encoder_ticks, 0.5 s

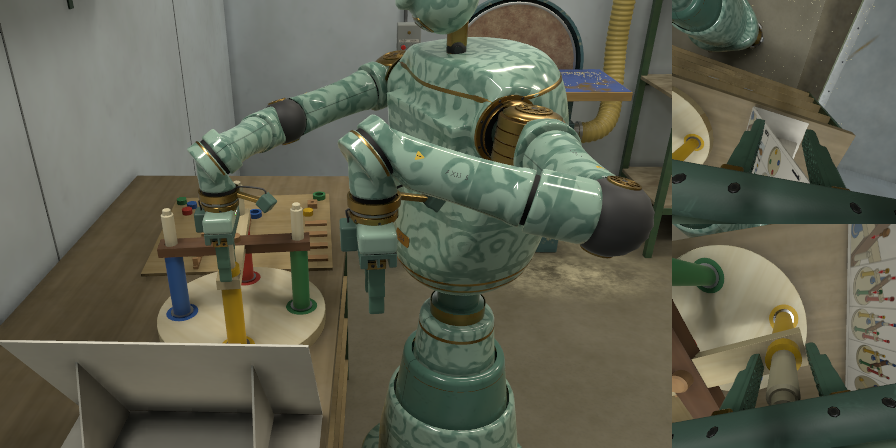R joints 85 -10 -73 49 111 -120 -64, 530 65 206, 0 0 -100, 32 95 0, 49. L joints 100 76 -83 118 142 -127 -111, 378 372 294, -1 1 -100, 31 95 1, 44. Torso joints 392. Base. Camera 674 1038 769, -30 -84 -45, -94 35 -2
3014,1932,1212,2604,3317,685,1318,49,3190,2915,1107,3387,3665,604,790,44,392,0,0,2048

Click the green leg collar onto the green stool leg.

3103,1946,1236,2626,3451,575,1410,49,3190,2914,1107,3387,3666,604,791,45,392,0,0,2048
